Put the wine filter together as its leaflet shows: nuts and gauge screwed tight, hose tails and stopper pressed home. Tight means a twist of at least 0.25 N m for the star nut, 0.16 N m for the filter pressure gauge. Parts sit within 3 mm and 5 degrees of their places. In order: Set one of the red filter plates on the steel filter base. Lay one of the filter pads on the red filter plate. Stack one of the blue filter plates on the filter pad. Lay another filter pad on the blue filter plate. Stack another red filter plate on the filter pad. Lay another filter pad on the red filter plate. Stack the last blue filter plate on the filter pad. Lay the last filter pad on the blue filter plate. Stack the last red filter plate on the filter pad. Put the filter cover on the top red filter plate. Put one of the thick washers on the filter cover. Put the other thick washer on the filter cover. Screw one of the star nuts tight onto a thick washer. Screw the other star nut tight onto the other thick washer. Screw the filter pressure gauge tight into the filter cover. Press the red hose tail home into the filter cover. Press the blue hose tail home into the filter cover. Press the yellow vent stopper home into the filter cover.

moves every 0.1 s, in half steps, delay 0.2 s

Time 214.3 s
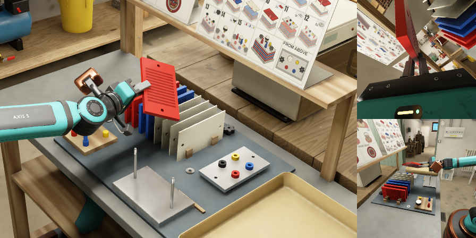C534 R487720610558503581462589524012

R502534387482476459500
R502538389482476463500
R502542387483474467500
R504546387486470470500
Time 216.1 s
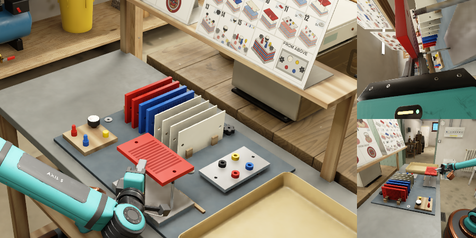C534 R488746561514500599500600500012

hold
R496498501
hold
R498498500
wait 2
R496500499502500498500
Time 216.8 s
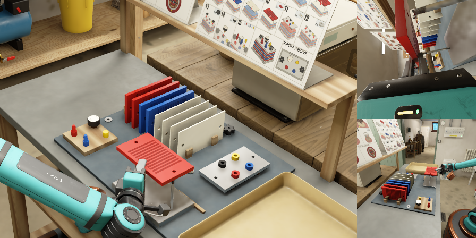C534 R487746561514500599500600500012

R495504497
R495506497504500497500
R496508499
R498512498
R498520500500500500500
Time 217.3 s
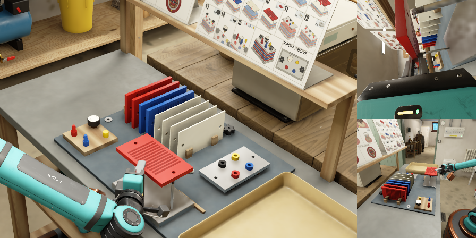C534 R487748561514499599501600501012

R498530498
R498536500
R498528498
hold
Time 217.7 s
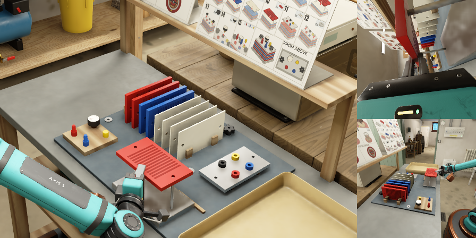C534 R487752561514499599501600501012

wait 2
R498496500
hold
R498506500
R498524500
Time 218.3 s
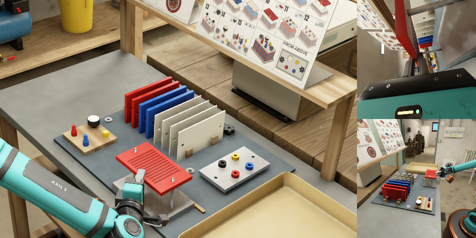C534 R487754561514499599501600501012

R498540500
R498548498
R498542498
hold
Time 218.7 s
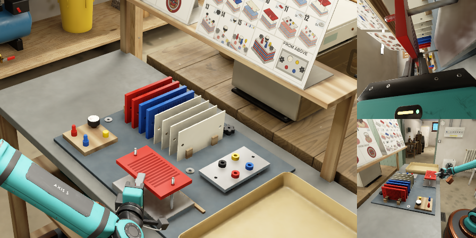C534 R487760561514499599501600501012

hold
hold
R498498500
hold
